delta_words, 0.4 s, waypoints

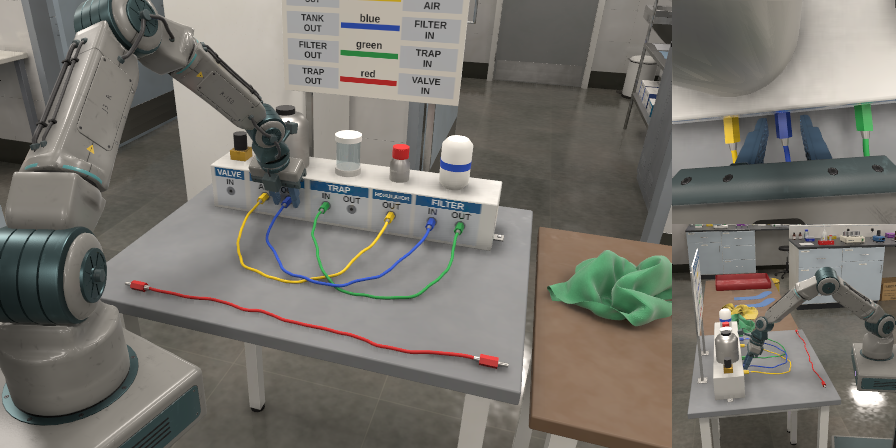R -109 552 1178, 13 91 40, 94 1 -33, 36. Base. Camera 1450, 0 46 89, 100 -1 0

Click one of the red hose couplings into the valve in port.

R left 28 up 38 near 40 ccw 13
